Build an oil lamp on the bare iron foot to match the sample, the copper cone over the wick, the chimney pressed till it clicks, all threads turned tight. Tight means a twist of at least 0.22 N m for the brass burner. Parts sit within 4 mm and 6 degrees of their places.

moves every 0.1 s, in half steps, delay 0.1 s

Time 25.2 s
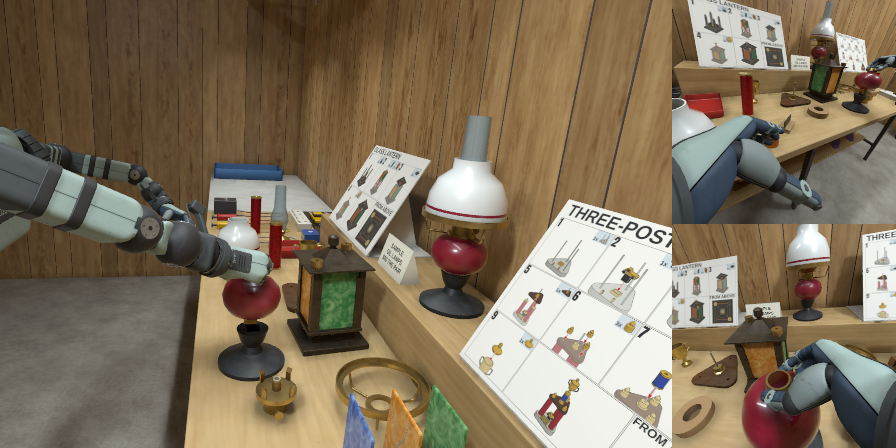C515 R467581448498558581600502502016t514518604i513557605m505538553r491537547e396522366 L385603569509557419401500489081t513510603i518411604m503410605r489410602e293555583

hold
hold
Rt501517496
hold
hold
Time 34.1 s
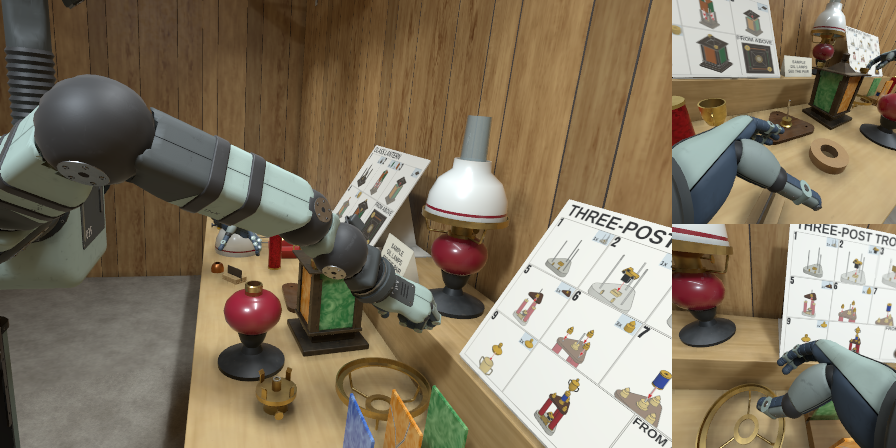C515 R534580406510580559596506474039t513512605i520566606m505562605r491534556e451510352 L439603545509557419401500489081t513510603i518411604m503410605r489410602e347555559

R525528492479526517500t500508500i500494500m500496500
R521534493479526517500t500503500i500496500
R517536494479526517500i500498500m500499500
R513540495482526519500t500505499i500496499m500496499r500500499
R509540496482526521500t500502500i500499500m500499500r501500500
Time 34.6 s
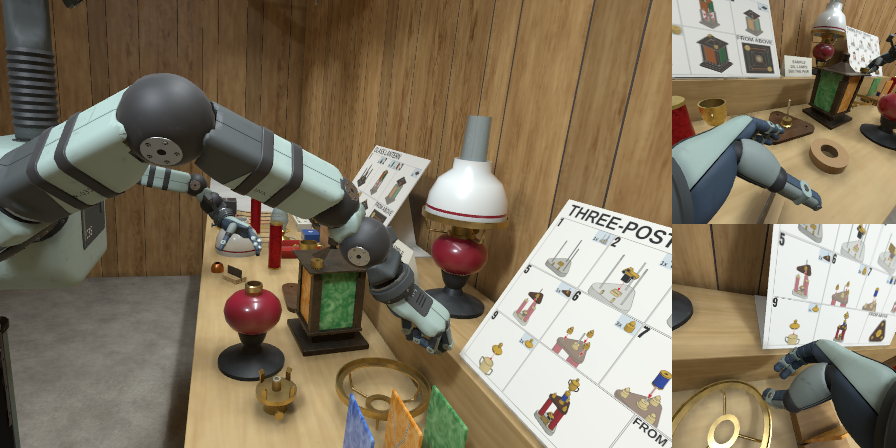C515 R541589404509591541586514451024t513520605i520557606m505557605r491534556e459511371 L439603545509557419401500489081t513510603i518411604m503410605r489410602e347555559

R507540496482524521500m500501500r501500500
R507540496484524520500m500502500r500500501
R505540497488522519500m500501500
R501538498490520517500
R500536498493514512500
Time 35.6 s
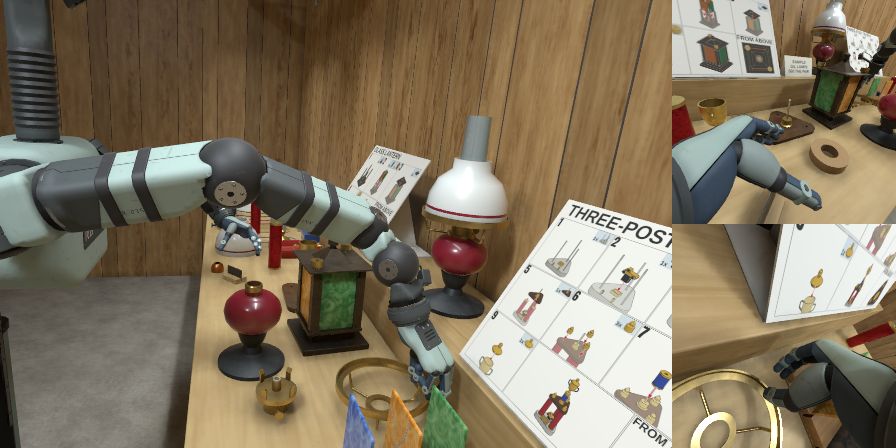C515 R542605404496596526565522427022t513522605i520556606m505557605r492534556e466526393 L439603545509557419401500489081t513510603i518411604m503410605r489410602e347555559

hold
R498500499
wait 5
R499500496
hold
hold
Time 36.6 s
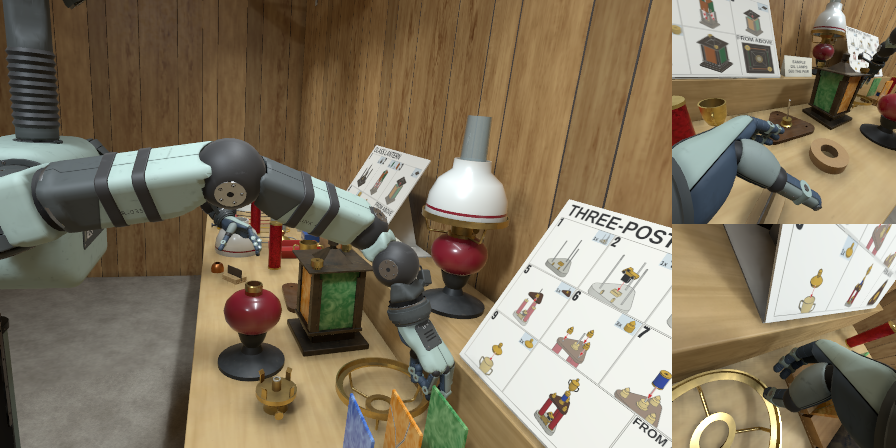C515 R543605404496597526565522427022t513522605i520556606m505557605r492534556e466527393 L439603545509557419401500489081t513510603i518411604m503410605r489410602e347555559

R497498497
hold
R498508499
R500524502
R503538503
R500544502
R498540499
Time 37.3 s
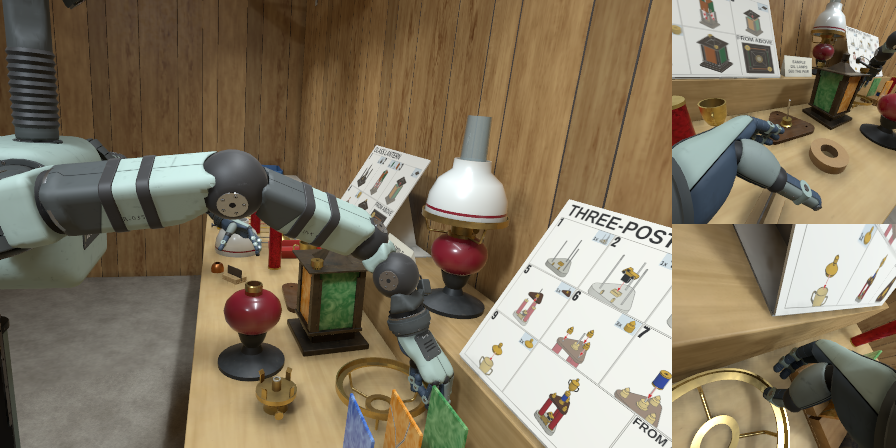C515 R543612404495597526565522427022t513522605i520556606m505557605r492534556e467532395 L439603545509557419401500489081t513510603i518411604m503410605r489410602e347555559

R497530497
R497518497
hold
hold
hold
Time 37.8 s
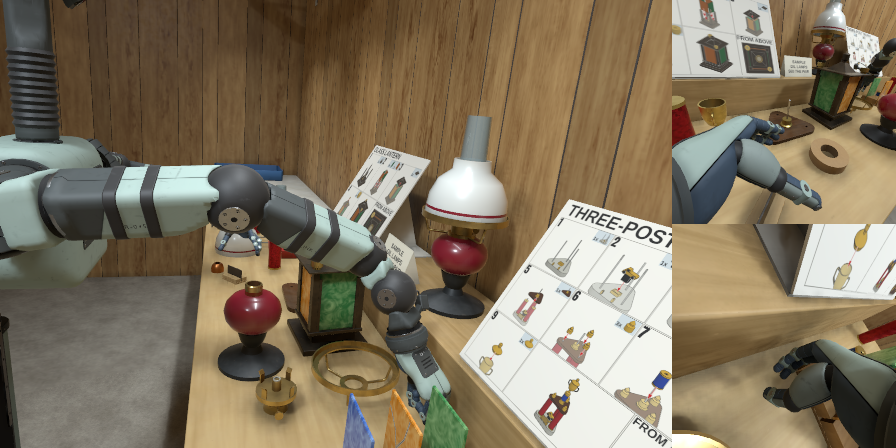C515 R543617404496597526565522427022t513522605i520556606m505557605r492534556e467535395 L439603545509557419401500489081t513510603i518411604m503410605r489410602e347555559

hold
hold
R500480498
R498458499500498500500
R497440503500492500500
R492436510500486500500
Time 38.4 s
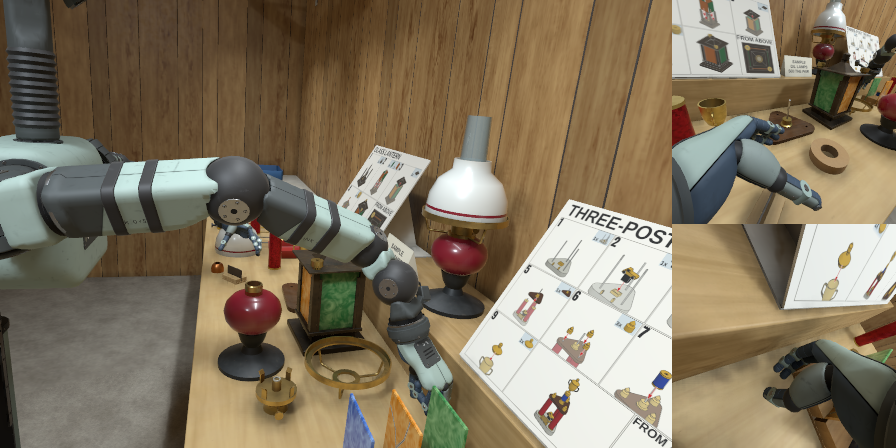C515 R543610405495597526566522429022t513522605i520556606m505557605r492534556e466530394 L439603545509557419401500489081t513510603i518411604m503410605r489410602e347555559

R486440528500478500500
R480450546500472500500
R478464561500468500500
R475476568500466500500
R474488570500466502500
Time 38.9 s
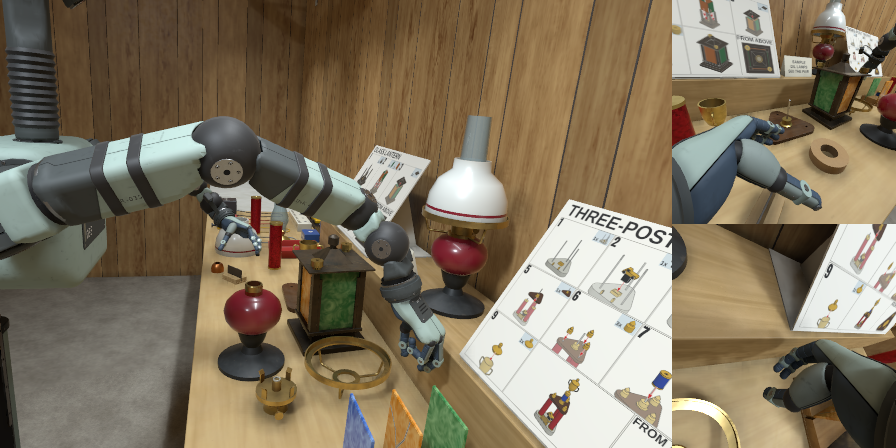C515 R539598418489597523582522447022t513522605i520556606m505557605r492534556e463519395 L439603545509557419401500489081t513510603i518411604m503410605r489410602e347555559

R475496568502468501500
R479512557502472500500
R484526543502476500500
R489534523500484500500
R496532507500492500500
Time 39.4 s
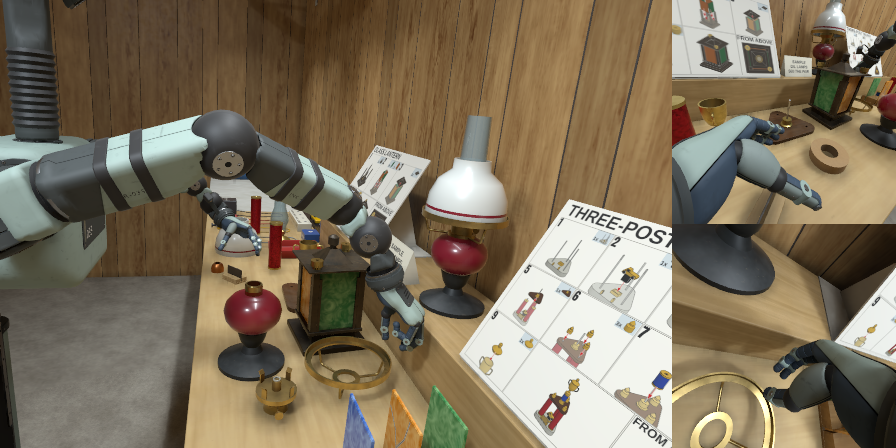C515 R534602431484597520592522468022t513522605i520556606m505557605r492534556e463519399 L439603545509557419401500489081t513510603i518411604m503410605r489410602e347555559

R498520500
R498508499
R497500497
hold
hold
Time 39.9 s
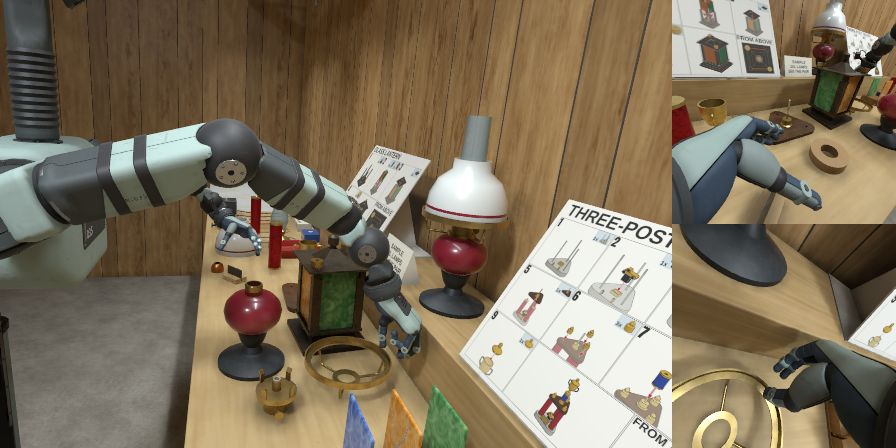C515 R534605431483597520592522469022t513522605i520556606m505557605r492534556e463521399 L439603545509557419401500489081t513510603i518411604m503410605r489410602e347555559

hold
R500516498500502500500
R500534498500504500500
R500544498
R500544498
R498534499
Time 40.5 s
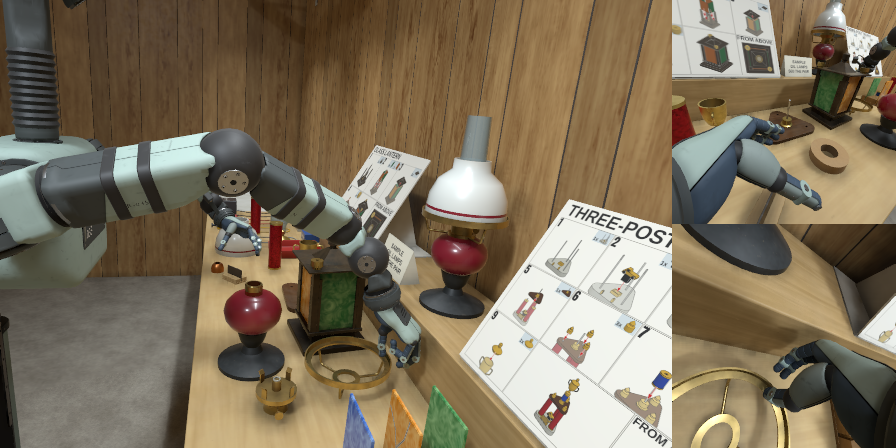C515 R534612431483597520592523467022t513522605i520556606m505557605r492534556e465526400 L439603545509557419401500489081t513510603i518411604m503410605r489410602e347555559

R498524499
hold
R497504497
hold
hold
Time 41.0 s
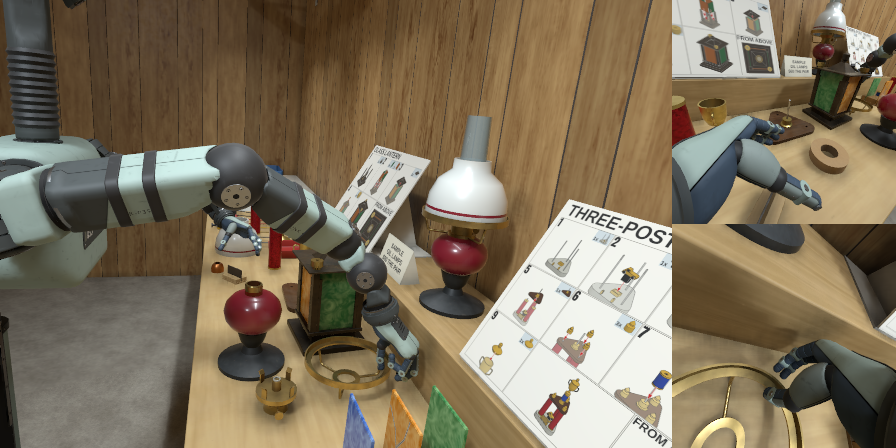C515 R534617431484597520592522467022t513522605i520556606m505557605r492534556e465529401 L439603545509557419401500489081t513510603i518411604m503410605r489410602e347555559

hold
Rt500504500i500495500m500497500
Rt500506500i500494500m500495500
Ri500493500
Rt500505500i500493500m500495500
Rt500505500i500493500m500495500
Rt500505500i500493499m500495500
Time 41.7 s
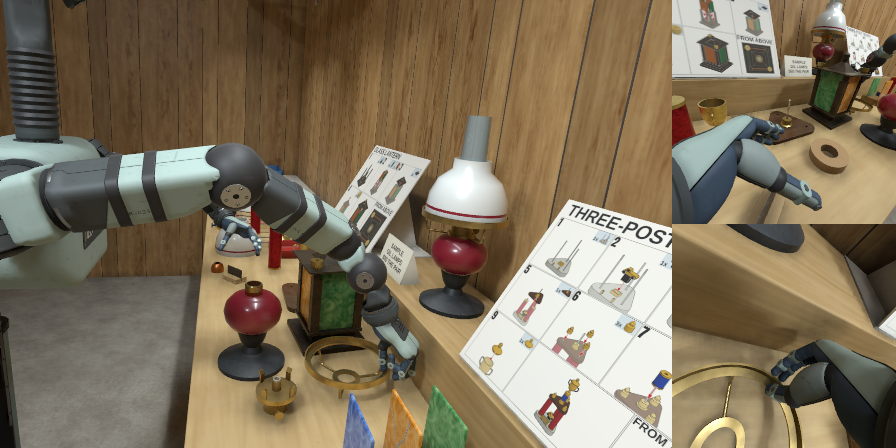C515 R534617431484597520592522467008t513528605i520548606m505551605r492534556e465529401 L439603545509557419401500489081t513510603i518411604m503410605r489410602e347555559

Rt499506500m500495500
Rt499506499i500498499m500495500
R498498499m500495500
Rt501517493i498491496m499494496r500500498
Rt504531483i495484492m499487491
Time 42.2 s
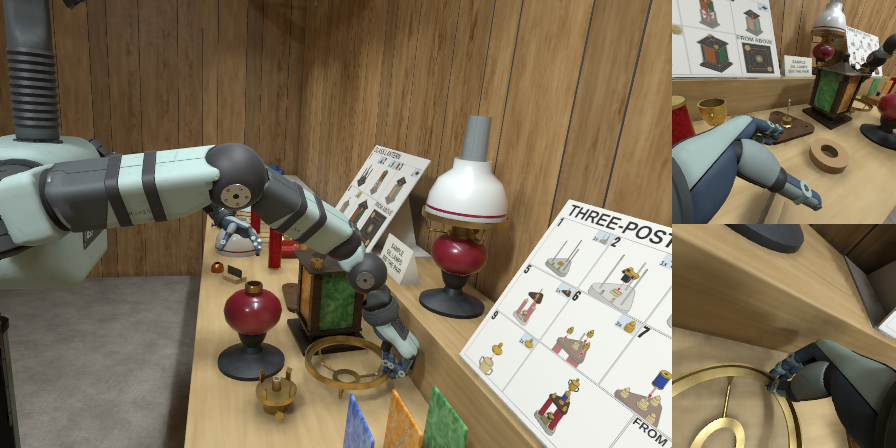C515 R534617431484597520592522467001t513532605i520544606m506545606r492534556e465528401 L439603545509557419401500489081t513510603i518411604m503410605r489410602e347555559

Rt507541472i494479489m498482487r500500497
R499494496t506537477i494482491m500484490
R499486496t507540472i493481489m501483489r500500498
R499472496t507540473r500500498
R498460499t506535479i496484492m499486492r500500498
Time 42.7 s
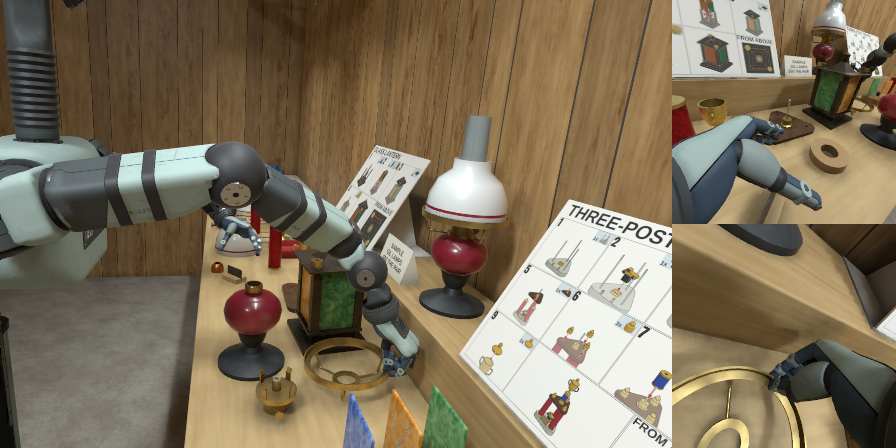C515 R534615431483597520592523467000t512533605i520542605m505544604r492534552e465527400 L439603545509557419401500489081t513510603i518411604m503410605r489410602e347555559

R498454499t505531483i496488494m500489494r500500498
R498452499r500500498
R500456498t506533481i496486493r500500498
R498464499t507536478i493486493m503487493r500501498
R498474499t508539474i493484491m503485491r500501498
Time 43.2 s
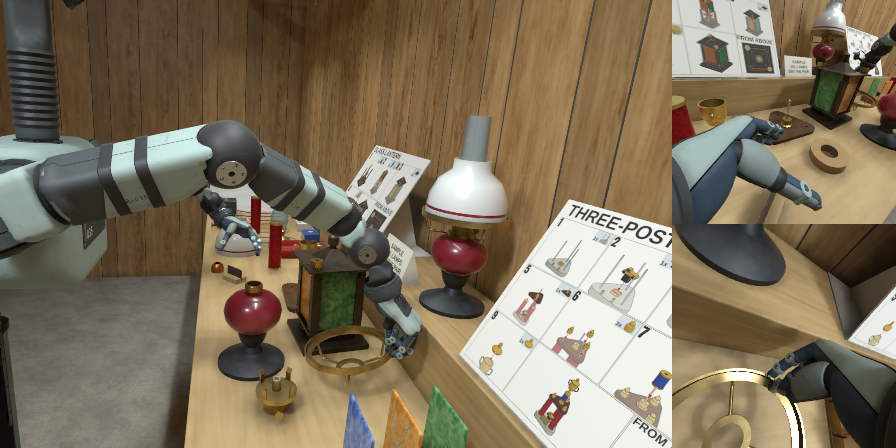C515 R534604431484597520592522467000t512533605i520541605m501543603r492534549e463520399 L439603545509557419401500489081t513510603i518411604m503410605r489410602e347555559

Rt508539473i494480488
Rt507538474m500483490r500501499
Ri494480489
hold
R499498496
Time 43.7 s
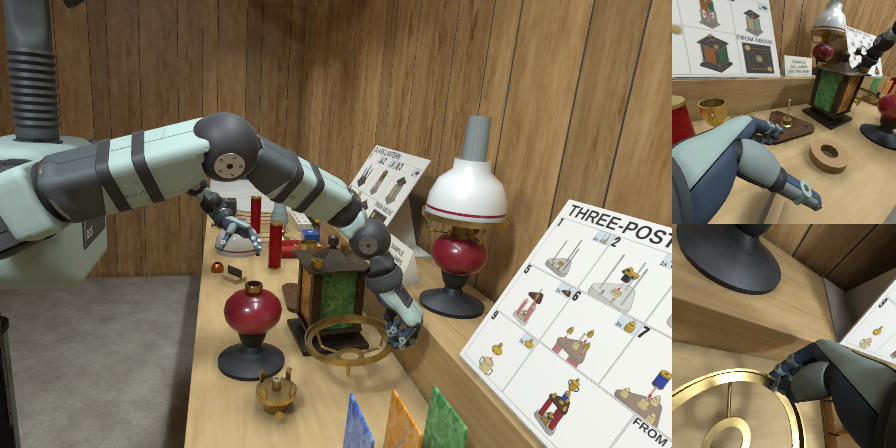C515 R534602432484597520592522467000t512534604i520542605m505545605r492536547e462519399 L439603545509557419401500489081t513510603i518411604m503410605r489410602e347555559

hold
hold
hold
R498478499
R498452499
R496426499500496502500
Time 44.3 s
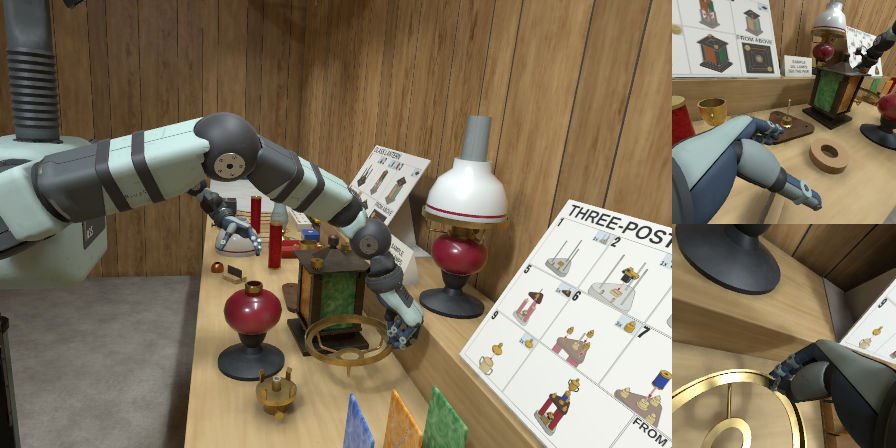C515 R534599432484597520592522467000t512534604i520541605m505545605r492536547e462516399 L439603545509557419401500489081t513510603i518411604m503410605r489410602e347555559

R492412500501494504500
R488400501499492504500
R484394504499490502500
R477392506499490502500
R469394508499490504500
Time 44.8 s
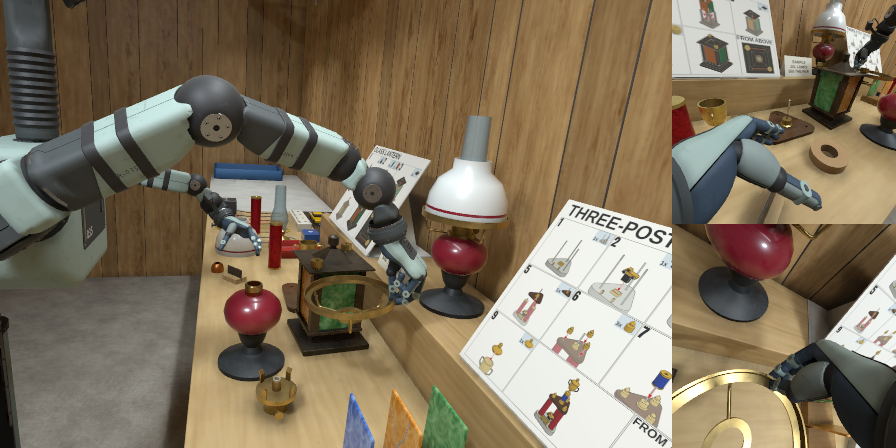C515 R532575433481596519593524473000t512534604i520541605m505545605r492536547e455503399 L439603545509557419401500489081t513510603i518411604m503410605r489410602e347555559

R458400512499490504500e468458506
R448406517499490504500
R435418522499490504500
R422432527499490504500
R412456529499492504500
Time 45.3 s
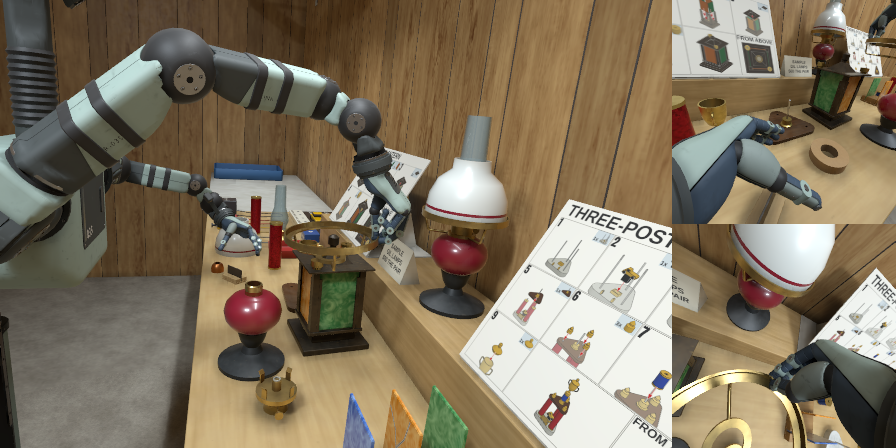C515 R518551438476596516595527481000t512534604i520541605m505545605r492536547e444490399 L439603545509557419401500489081t513510603i518411604m503410605r489410602e347555559

R407482531499492504500
R409514530499490504500
R414542529499490504500
R426566526499490504500
R439580521499492504500
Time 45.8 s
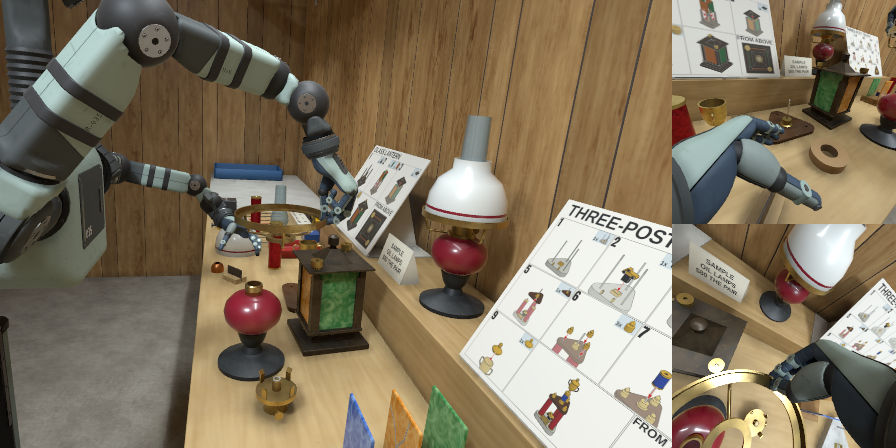C515 R496553446472595512595529489000t512534604i520541605m505545605r492536547e437484394 L439603545509557419401500489081t513510603i518411604m503410605r489410602e347555559

R458582512501494504500
R475574506500496502500
R486556501
R494538499
R498518499
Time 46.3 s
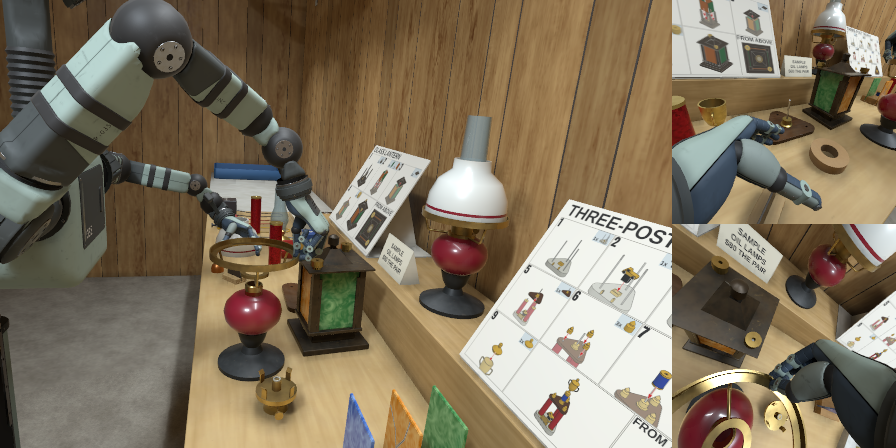C515 R488572449470595511595531493000t512534604i520541605m505545605r492536547e443488394 L439603545509557419401500489081t513510603i518411604m503410605r489410602e347555559

hold
hold
R497498497
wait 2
Rt509538473m499482488r500501499
hold
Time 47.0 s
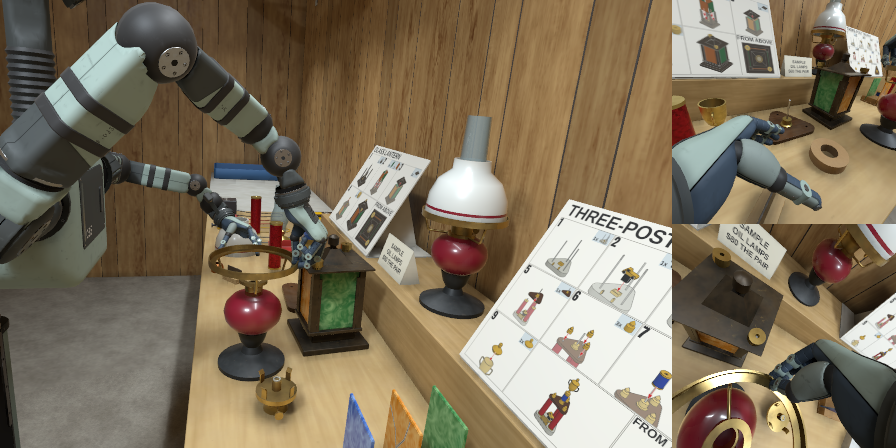C515 R488573449470595511595531493000t512534604i520541605m505545605r492536547e443489394 L439603545509557419401500489081t513510603i518411604m503410605r489410602e347555559

hold
R500504500
R499508504
R499514504
R498516500
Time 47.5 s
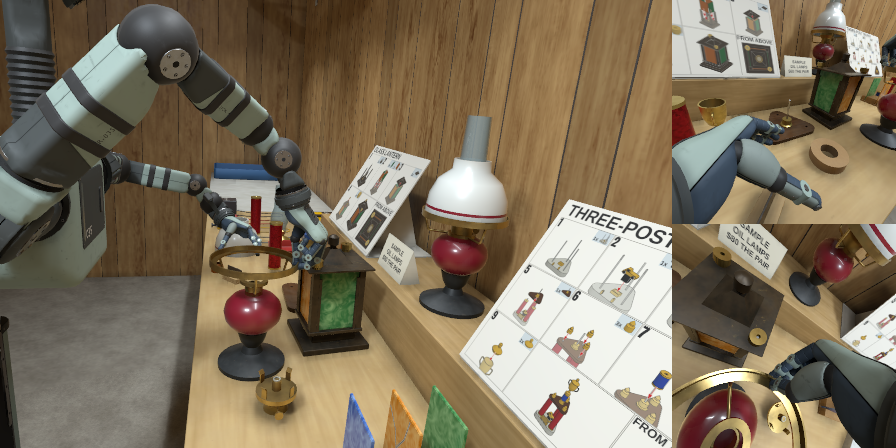C515 R488575450470595511595531493000t512534604i520542605m504545604r492537546e444490395 L439603545509557419401500489081t513510603i518411604m503410605r489410602e347555559

R499516496
R499516496
R497516497
R498514499
hold
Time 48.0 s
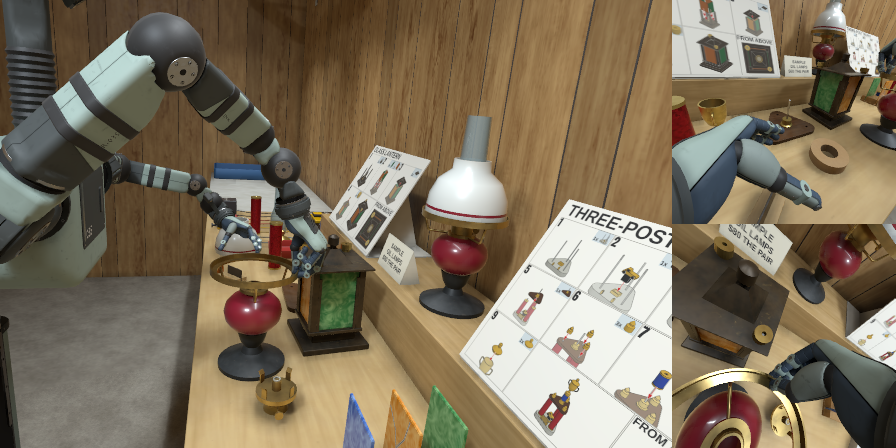C515 R488579450470595510595531493000t512534604i520542605m504545604r492537546e445491396 L439603545509557419401500489081t513510603i518411604m503410605r489410602e347555559

hold
hold
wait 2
Rt504521490i497489495m500490495
Rt499500500i500499500m500499500
Rt500499500i500501500m500501500
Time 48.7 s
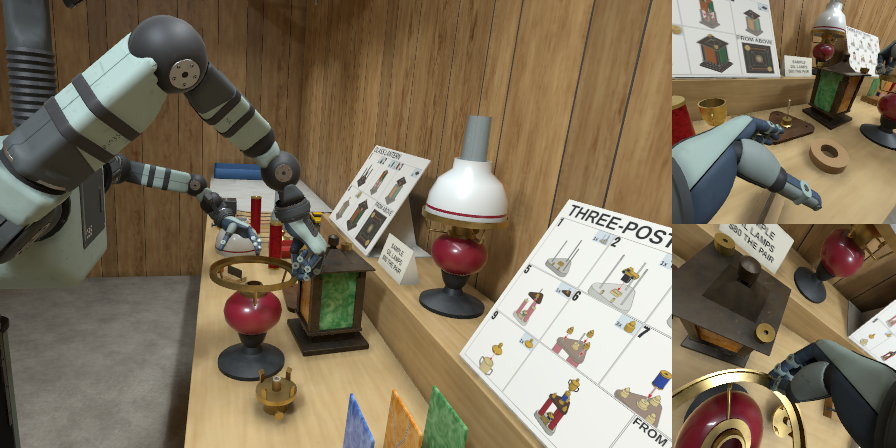C515 R488580450470595511595531493000t512533604i522541605m505545605r492537546e446492396 L439603545509557419401500489081t513510603i518411604m503410605r489410602e347555559

hold
R497498497t500501499i499502500m500501500
R499496496t500501499i499502500m500501500
R499488496t500497499i500506500m500505500
R500478498t501492500i500510500m500511500r500499504
